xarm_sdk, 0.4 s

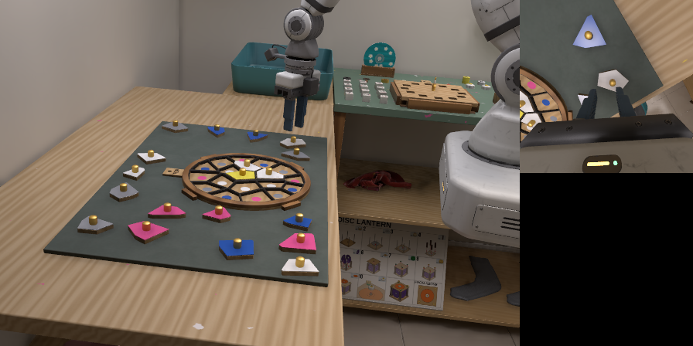R 500 -96 66, 0 1 -100, -40 -92 -1, 32. Camera 269 1085 447, 23 -89 -39, -96 -28 7
arm.set_servo_cartesian([500.4, -95.8, 65.5, -179.5, 0.1, -23.4])
arm.set_gripper_position(249)

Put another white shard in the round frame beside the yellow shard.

arm.set_servo_cartesian([500.8, -110.4, 50.3, -179.9, 0.0, -23.3])
